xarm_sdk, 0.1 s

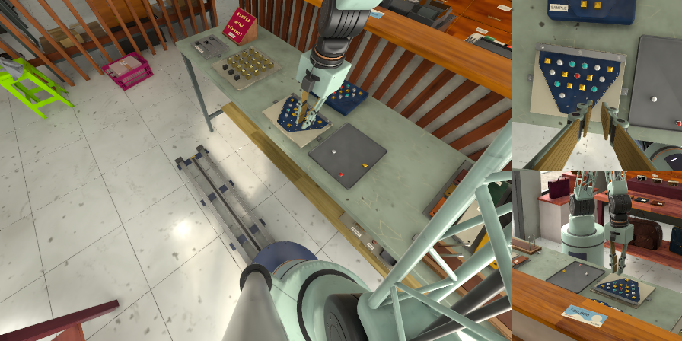R 548 335 938, 1 1 -100, -34 -94 -2, 22. Camera 33 243 1457, 38 24 -89, 52 -85 0
arm.set_servo_cartesian([547.9, 334.7, 938.3, -179.1, -0.2, -19.9])
arm.set_gripper_position(106)

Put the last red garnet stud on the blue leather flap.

arm.set_servo_cartesian([525.0, 287.8, 938.3, -180.1, 0.0, -19.9])
